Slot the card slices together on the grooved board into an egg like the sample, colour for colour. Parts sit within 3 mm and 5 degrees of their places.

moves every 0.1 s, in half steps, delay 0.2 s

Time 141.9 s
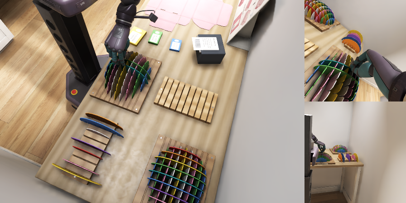C564 R474653370493598484464482408000t515544624i524552626m506552625r490542560l478540554e472529446

R454456379t500494501i499505500r500500502
R452470371r500500502l500500502e497504431
R451478369m500501500e504514425
R451486368e506520419
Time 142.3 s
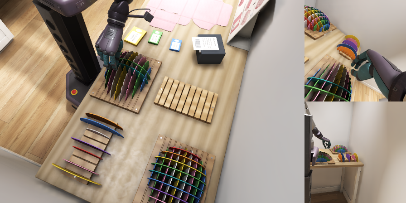C564 R468643353493599484464483408008t515536624i524559626m506558625r490540564l478540558e467525435

R451490368l501499501e500522411
R451492368e492524406
R451496369
R451498369
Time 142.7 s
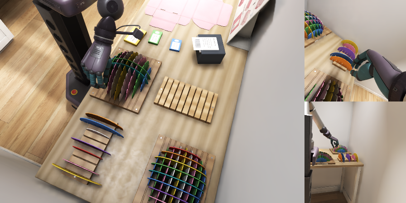C564 R460641331493599484464483408009t515535624i523559625m506559625r490540566l479540559e467529421

R451502369r500501500
R451504369
R453508368
R452514371e452548399
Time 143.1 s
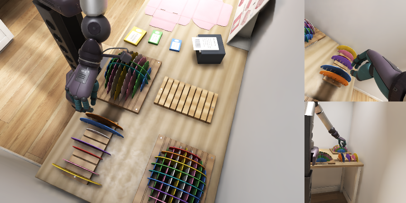C564 R453641310493599484464483408009t515535624i523559625m506559625r490540566l479539560e461533404

R452520371
R454532375
R457544380
R460562394
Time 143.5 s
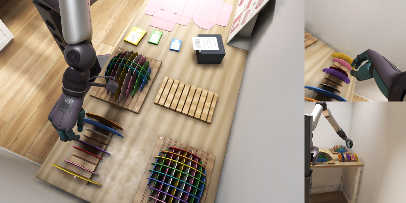C564 R446644288493599484464483408009t515535624i523559625m506559625r490540566l479539560e451541387

R466576413
R479578441
R489572467497500499500e512570464
R499556489e524552482
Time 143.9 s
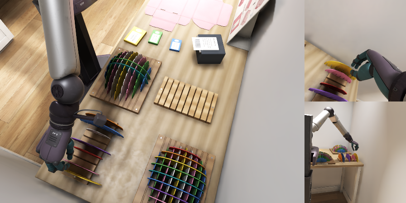C564 R439654270493599485463483408009t515535624i523559625m506559625r490540566l479539560e444554373

R501542502
R503524505
R501510506
hold
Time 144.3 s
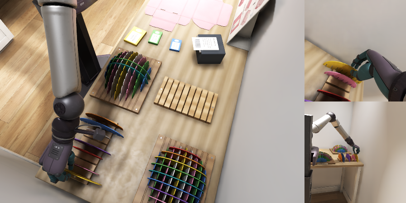C564 R439664268494598484463483409009t515535624i523559625m506559625r490540566l479539560e448561371

hold
hold
hold
hold
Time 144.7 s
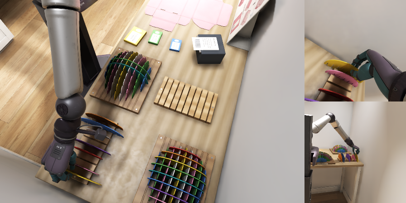C564 R439665268493598484463482409009t515535624i523559625m506559625r490540566l479539560e448562371

hold
R502498504
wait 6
Rt500505500i500496500m500496500
hold
Rt500505500i500496500m500496500
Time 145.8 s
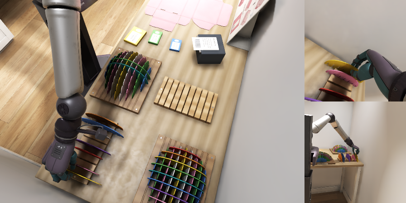C564 R439665268493598484463482409009t515535624i523559625m506559625r490540566l479539560e448562371

Rt500505500i500495500m500495500
hold
Rt500503499i500499500m500499500
Rt501510496i499498498m500498498r500500499l500500499
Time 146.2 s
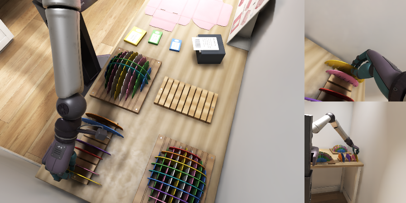C564 R439665268493598484463482409000t515539625i524554626m506554626r490540566l479539560e448562371

Rt501516493i499495497m500495496r500500497l500500497
R499498503t501516494i498493497m500493496l501500497
Ri498492497r500500497
Rr500500497l501501498
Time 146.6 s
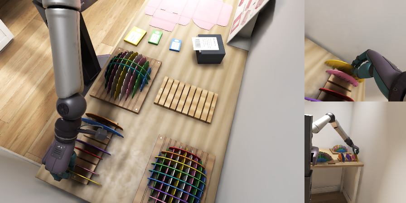C564 R439665268493598484463482409000t516542624i524554625m506554625r490540564l479539558e448562371

Rl500500498
R499480503r500500497l500500498
R499446503r500500497l500500498
R501408506
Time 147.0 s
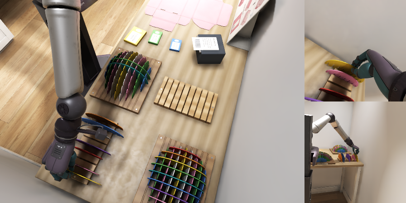C564 R439664268493598484463482409000t515542624i523554625m507554625r490540561l479540555e448561371

R503378514t502514495r500501497l500501498e465416535
R511368533e471404552
R522370557e485400569
R530386584r499501499l500501499e498402583
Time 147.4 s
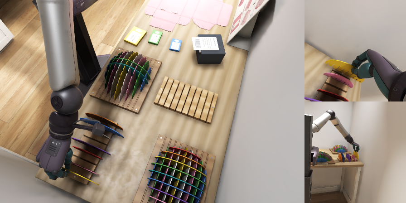C564 R439650269493598483463482409000t515542624i523554625m507554625r491541558l479540553e443549376

R540404606502500499500e509406595
R546424621
R548442629r500502499l500501499
R549458635503500501500
